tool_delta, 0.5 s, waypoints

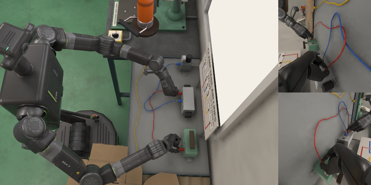R 179 1279 295, 68 69 -25, 0 34 94, 0, tips 16 36 124, 16 56 126, 6 43 70, -10 40 63, -21 40 56. L 190 1279 613, 69 72 1, 8 -8 99, 0, tips 17 -37 124, 17 -54 126, 6 -44 64, -10 -41 57, -21 -41 52. Base. Camera 1326, -1 90 44, 100 1 0

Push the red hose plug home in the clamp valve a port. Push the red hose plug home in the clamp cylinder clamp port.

R505499499500500500500t501509497i502488496m500501498r500501498l500501498 L503501499500499500501t501478491i504526488m500499499r499499499l500499499 B500500500
